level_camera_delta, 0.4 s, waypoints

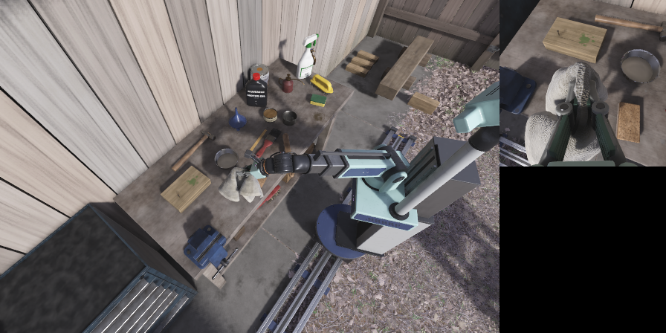R -77 942 575, -76 61 23, 30 0 95, 5. Base. Camera 2174, -3 84 54, 100 4 0

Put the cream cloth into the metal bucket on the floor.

R574427632500511499495
